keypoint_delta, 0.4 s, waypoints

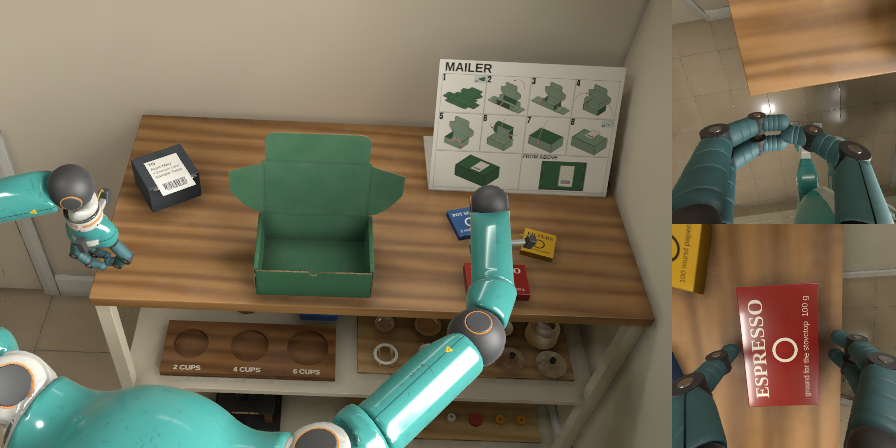R 389 1213 960, 25 97 0, -2 0 -100, 102, tips 0 -60 145, 12 59 147, -12 59 147. L -374 1085 871, 4 99 14, 97 -1 -22, 0, tips 0 6 129, 12 -3 130, -12 -3 130. Base. Camera 1234, 3 74 67, 100 -4 0

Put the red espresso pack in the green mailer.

R501500500499501482500501518t500514500i500488500m500488500 L500500500t500499499i500501500m500501499 B500500500
